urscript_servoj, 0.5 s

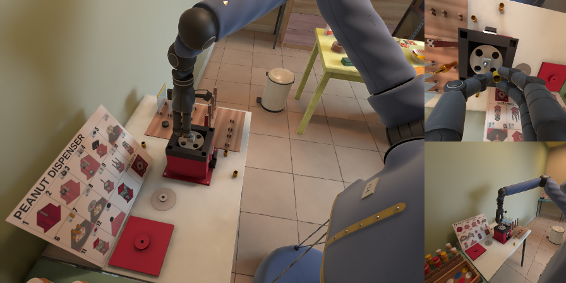R joints 128 22 -115 104 -70 32 59, 725 -30 212, -2 4 -100, -37 93 4, 6, tips 0 -15 176, 15 14 178, -15 13 178. Torso joints 498. Base. Camera 402 451 788, 28 -61 -74, -89 -46 5
servoj([2.2278, 0.3814, -2.0084, 1.8151, -1.2169, 0.5642, 1.0257])
rq_move(245)
set_thumb([0.000, -0.015, 0.176])
set_index([0.015, 0.014, 0.178])
set_middle([-0.015, 0.013, 0.178])
set_torso([0.498])
set_base([0.000, 0.000, 0.0000])

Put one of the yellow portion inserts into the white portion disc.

servoj([2.1781, 0.3796, -2.0240, 1.8124, -1.1924, 0.5051, 1.0797])
rq_move(255)
set_thumb([0.000, -0.009, 0.174])
set_index([0.015, 0.008, 0.176])
set_middle([-0.015, 0.008, 0.176])
set_base([0.000, 0.000, 0.0002])
